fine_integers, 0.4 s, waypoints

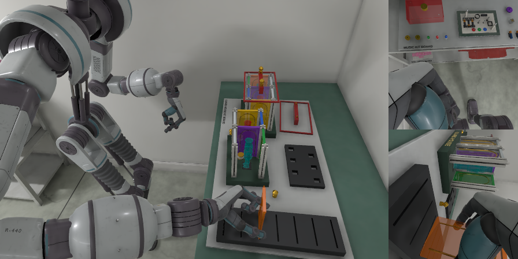R 675 -397 929, 87 -11 -49, 15 99 5, 48, tips 21 9 153, 22 100 154, 8 56 79. L 235 135 776, -56 -51 -66, -69 -16 71, 0, tips 30 -55 100, 26 -60 154, 8 -54 93. Base. Camera 600 -828 1635, -17 74 -65, 98 16 -7
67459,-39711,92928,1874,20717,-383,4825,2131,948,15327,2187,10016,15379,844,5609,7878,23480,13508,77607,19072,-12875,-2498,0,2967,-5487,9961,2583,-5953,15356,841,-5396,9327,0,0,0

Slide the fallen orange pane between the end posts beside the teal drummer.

67470,-39695,93277,1803,20727,-388,3314,2360,3342,15130,2373,8149,15245,846,5521,7870,23468,13514,77624,19073,-12876,-2497,0,2969,-5512,9931,2519,-5960,15353,797,-5484,9313,-12,-23,-3
